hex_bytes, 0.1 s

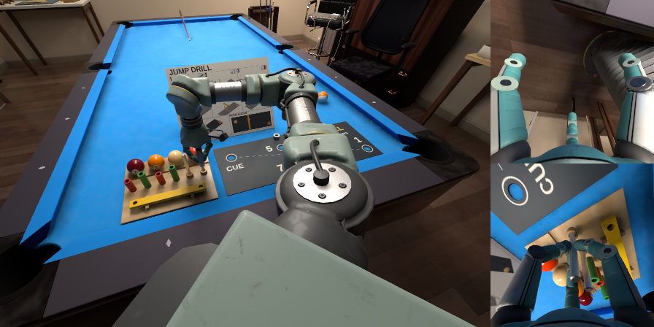R -150 475 458, -1 100 0, -67 -1 -74, 7, tips 0 -10 146, 11 6 146, -11 6 146. L -441 329 -103, 0 100 0, 50 0 87, 142, tips 0 82 147, 71 -41 147, -71 -41 147. Base. Head -60 47. Camera 555, 0 73 68, 100 0 0

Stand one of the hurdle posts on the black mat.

80B7D372D7FF8047E5FFF800800800800800800800800800800800800800800800000800800800800800800800800800800800800800800
